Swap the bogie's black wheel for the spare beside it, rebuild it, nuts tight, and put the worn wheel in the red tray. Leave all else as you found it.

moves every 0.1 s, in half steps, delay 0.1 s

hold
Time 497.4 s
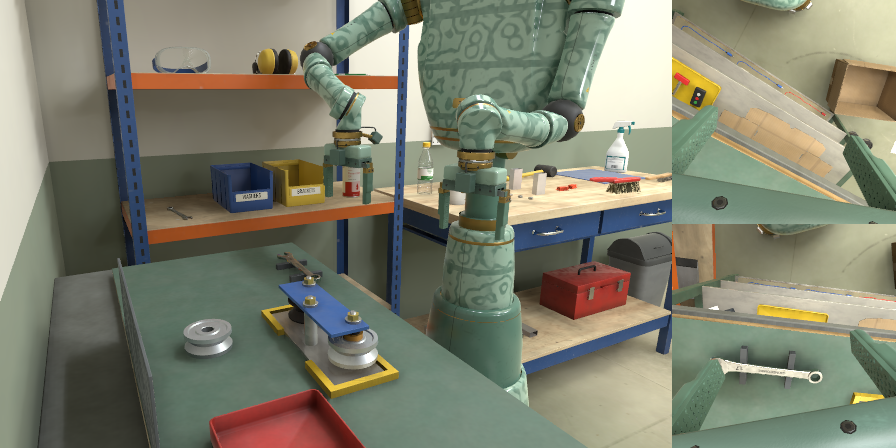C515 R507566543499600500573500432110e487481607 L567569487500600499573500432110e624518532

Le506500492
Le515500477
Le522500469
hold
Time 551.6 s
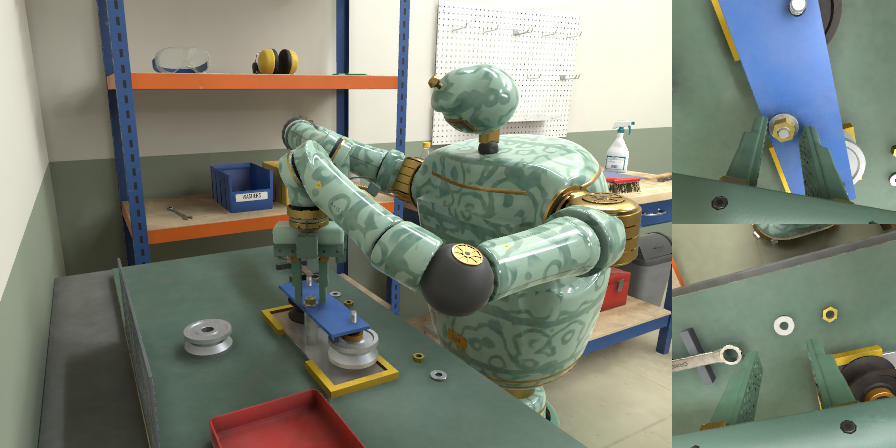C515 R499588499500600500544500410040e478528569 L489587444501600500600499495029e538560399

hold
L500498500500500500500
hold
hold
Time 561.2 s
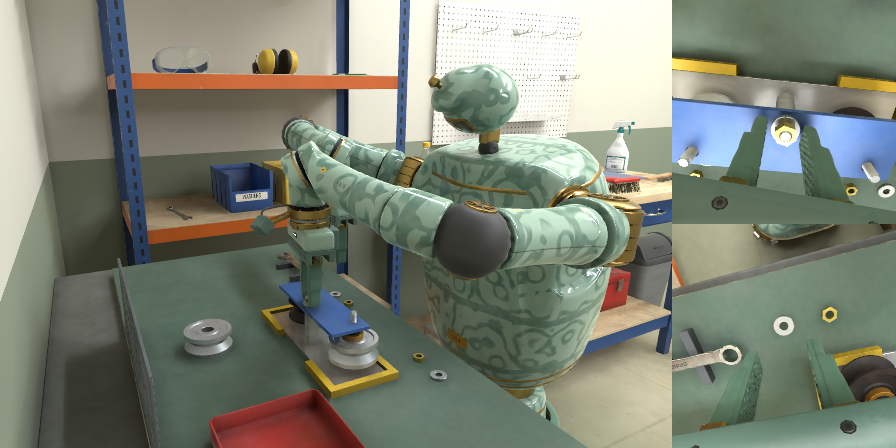C515 R499588499500600500544500410040e478528568 L490586444500600500488500599029e541547396

L500500500502626499500
L502500499502626499500e494530508
L503500500500624500500e497514503
L501498502501624502500e498504501
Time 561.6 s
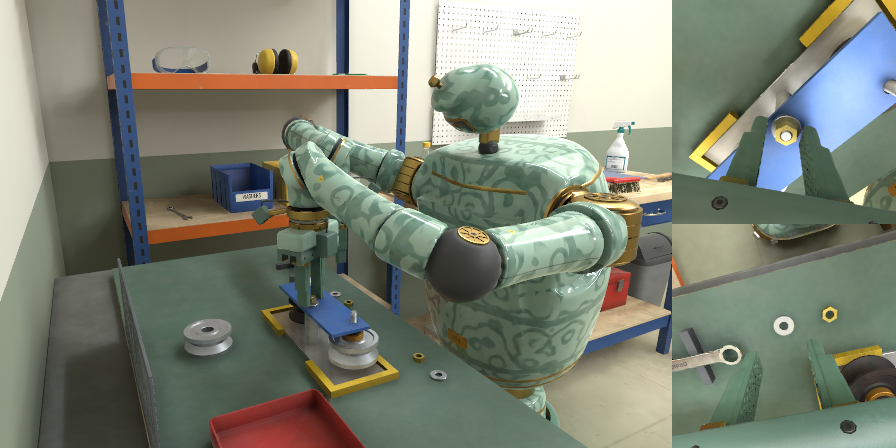C515 R499588499500600500544500410040e477528568 L490586444500600500570500571029e539554397

L501498502500624500500
L500498500500608500471
L501500502500526500500
L500500500500434500500
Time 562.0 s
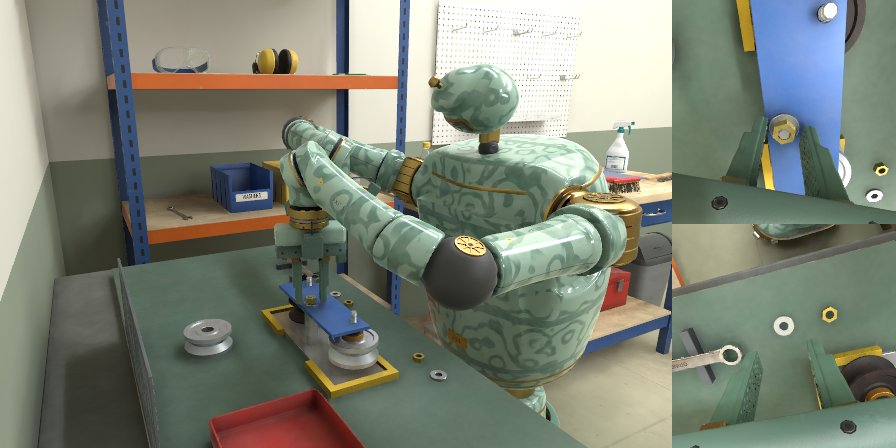C515 R499588499500600500544500410040e477528568 L490586444500600500599500516016e539557398

L502498499500384500500
L502498499500374500500
L502498499499374498500
L502498499499372498500
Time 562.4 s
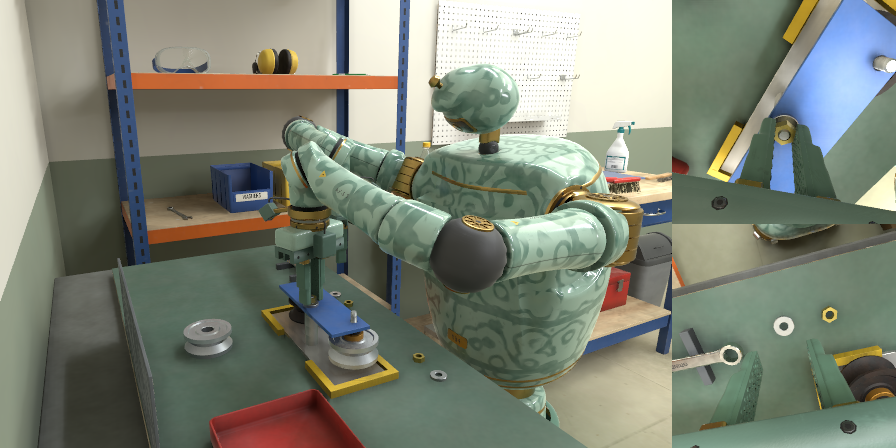C515 R499588499500600500544500410040e477528568 L490586444500600501553499585016e541547396

L500498497497372500500
L500498497497374500500
L500498497497374500500
L500498497497374500500
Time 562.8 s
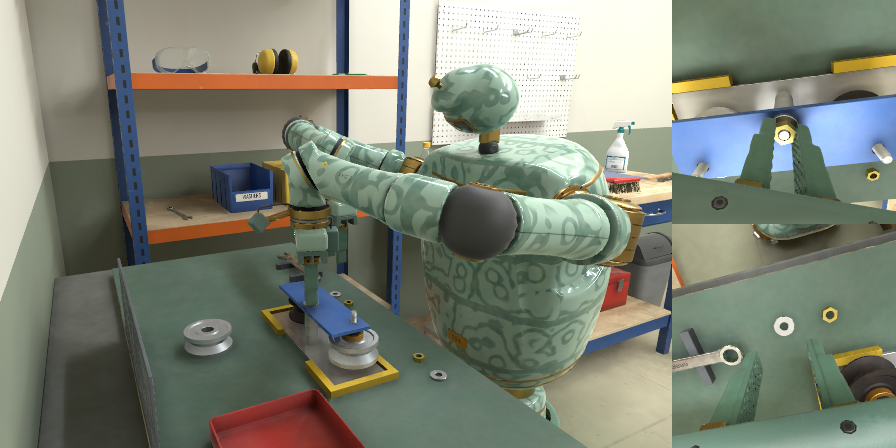C515 R499588499500600500544500410040e478528568 L490586444500600501467499594016e543537396

L499498496497374500500
L499498496497372500500
L499498496497372500500
L501498494498374501500
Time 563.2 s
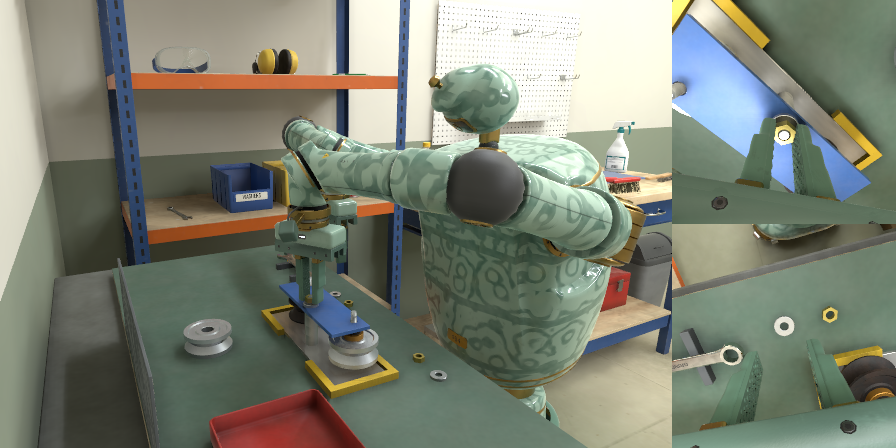C515 R499588499500600500544500410040e477528568 L490586445500600501405500533016e545527398

L501498494497374500500
L501498494497374500500
L501498494497372500500e514446530
L501498494497374500500e509462524
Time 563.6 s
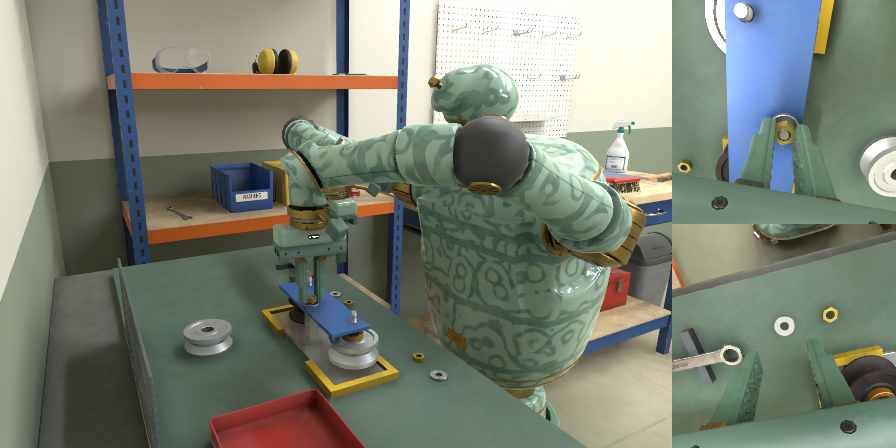C515 R499588499500600500544500410040e477528568 L490586445500600501415500447016e547517403

L502498493497374500500e507478512
L502498493497390500513e500500500
L502498496499472498500
L502498499500564500500
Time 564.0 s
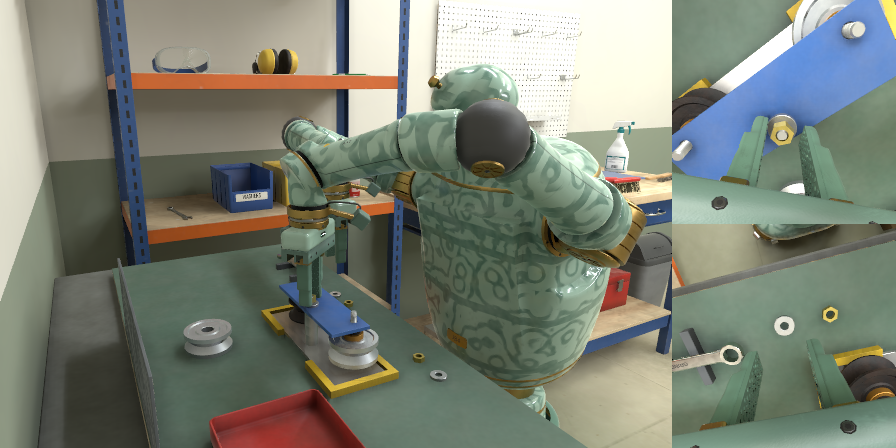C515 R499588499500600500544500410040e477528568 L490586444501600500463500407029e547517403

L501500502500614500500
L501500502500624500500
L501500502500626500500
L500500500500626500500
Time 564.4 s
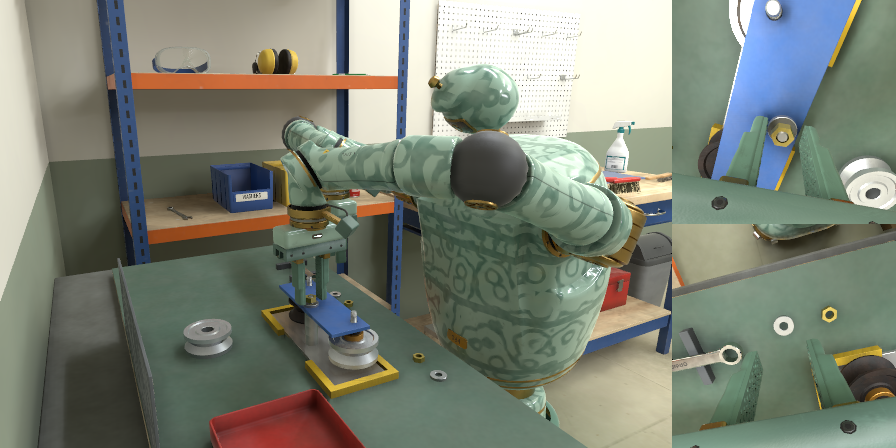C515 R499588499500600500544500410040e477528568 L490586444500600500406500466029e545527398

L502500499500624500500
L501500502500624500500
L501500502500624500500
L501500502500626500500
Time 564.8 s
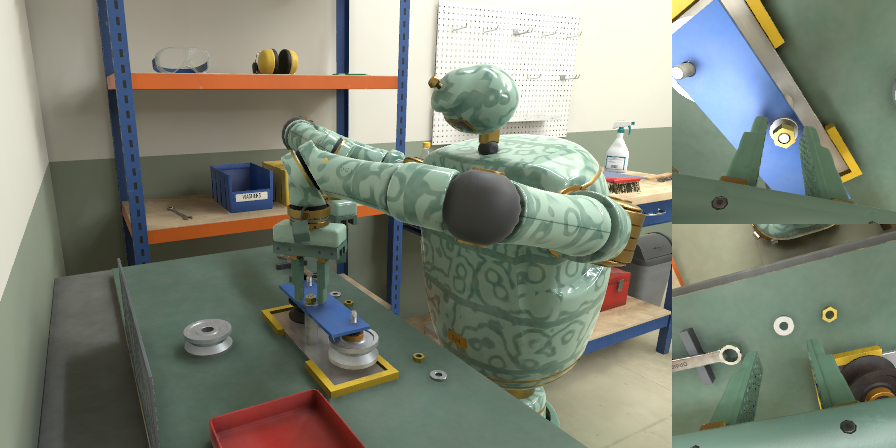C515 R499588499500600500544500410040e477528568 L490586444500600500415500552029e543537396

L501500502500626500500
L501500502500624500500
L501500502500624500500
L501500502500624500500
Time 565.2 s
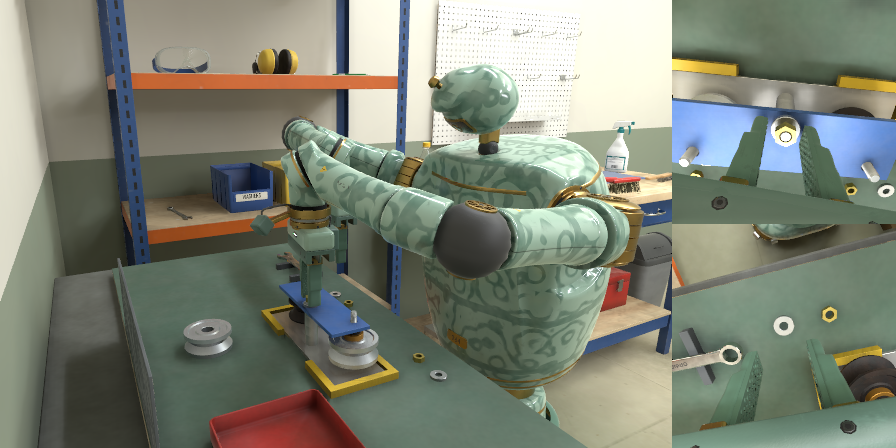C515 R499588499500600500544500410040e477528568 L490586444500600500488500599029e541547396

L501500502500624500500
L503498500500624500500e495530507
L503498500502626499500e498512504
L501498502500626500500e500504500
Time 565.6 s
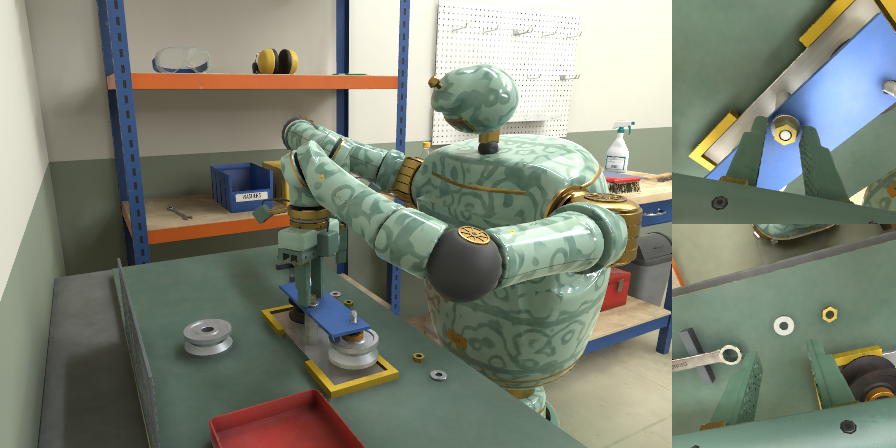C515 R499588499500600500544500410040e478528568 L490586444500600500570500571029e540554397

L501500502500624500500
L500500500500616500500
L500500500500576500500
L503500500500530500500
